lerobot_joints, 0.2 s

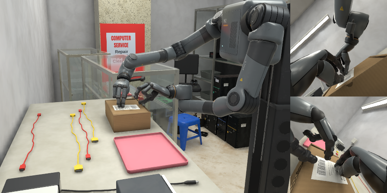R joints 43 39 -50 83 110 -43 -64, 592 -2 90, 9 43 -90, 16 89 44, 0, tips 18 48 121, 24 56 126, 6 50 123, -14 42 56. L joints 12 9 -63 81 -80 -79 103, 514 -25 110, 80 21 -57, -55 -15 -82, 17, tips 17 -30 124, 25 -63 124, 6 -63 125, -13 -40 67. Torso joints 759. Base. Camera 528 1137 419, -3 -97 -25, -100 4 0
{"right_j1.pos": 42.9, "right_j2.pos": 39.0, "right_j3.pos": -49.8, "right_j4.pos": 82.6, "right_j5.pos": 110.4, "right_j6.pos": -43.1, "right_j7.pos": -63.7, "right_grip.pos": 0, "right_thumb_x.pos": 17.6, "right_thumb_y.pos": 48.0, "right_thumb_z.pos": 120.9, "right_index_x.pos": 24.2, "right_index_y.pos": 55.7, "right_index_z.pos": 125.8, "right_middle_x.pos": 5.6, "right_middle_y.pos": 49.8, "right_middle_z.pos": 123.4, "right_ring_x.pos": -13.5, "right_ring_y.pos": 42.4, "right_ring_z.pos": 56.4, "left_j1.pos": 11.9, "left_j2.pos": 8.6, "left_j3.pos": -63.2, "left_j4.pos": 80.6, "left_j5.pos": -80.4, "left_j6.pos": -78.9, "left_j7.pos": 102.5, "left_grip.pos": 17, "left_thumb_x.pos": 16.6, "left_thumb_y.pos": -30.1, "left_thumb_z.pos": 123.6, "left_index_x.pos": 25.0, "left_index_y.pos": -63.0, "left_index_z.pos": 124.4, "left_middle_x.pos": 5.6, "left_middle_y.pos": -63.3, "left_middle_z.pos": 124.7, "left_ring_x.pos": -13.1, "left_ring_y.pos": -40.0, "left_ring_z.pos": 66.7, "t1.pos": 759.5, "forward.pos": 0.0, "left.pos": 0.0, "turn_left.pos": 0.0}

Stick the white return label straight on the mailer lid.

{"right_j1.pos": 44.2, "right_j2.pos": 38.9, "right_j3.pos": -49.9, "right_j4.pos": 82.1, "right_j5.pos": 109.8, "right_j6.pos": -43.9, "right_j7.pos": -61.9, "right_grip.pos": 0, "right_thumb_x.pos": 18.0, "right_thumb_y.pos": 53.3, "right_thumb_z.pos": 119.0, "right_index_x.pos": 23.1, "right_index_y.pos": 44.0, "right_index_z.pos": 122.3, "right_middle_x.pos": 5.6, "right_middle_y.pos": 44.8, "right_middle_z.pos": 121.7, "right_ring_x.pos": -13.4, "right_ring_y.pos": 42.5, "right_ring_z.pos": 57.1, "left_j1.pos": 9.3, "left_j2.pos": 10.5, "left_j3.pos": -63.3, "left_j4.pos": 88.7, "left_j5.pos": -79.8, "left_j6.pos": -79.5, "left_j7.pos": 97.1, "left_grip.pos": 18, "left_thumb_x.pos": 16.6, "left_thumb_y.pos": -30.2, "left_thumb_z.pos": 123.4, "left_index_x.pos": 25.1, "left_index_y.pos": -63.1, "left_index_z.pos": 124.4, "left_middle_x.pos": 5.6, "left_middle_y.pos": -62.7, "left_middle_z.pos": 124.8, "left_ring_x.pos": -13.2, "left_ring_y.pos": -40.0, "left_ring_z.pos": 66.8, "t1.pos": 758.9, "forward.pos": 0.0, "left.pos": 0.0, "turn_left.pos": 0.0}
